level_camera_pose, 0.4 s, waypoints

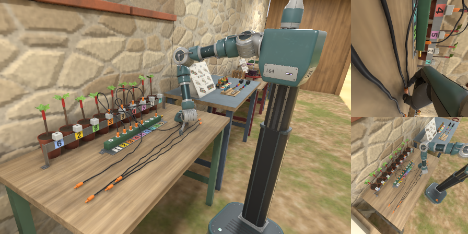R 88 543 1265, 42 60 68, -84 -3 55, 11, tips 15 29 124, 15 65 125, 6 43 74, -10 41 66, -22 39 60. Base. Camera 558, 2 37 93, 100 -6 0
R522636566542560568416497555011t500500500i500500500m500500500r500500500l500500500 B500500500

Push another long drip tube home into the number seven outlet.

R522637566542560568416497555010t500502500i500499500m500500499
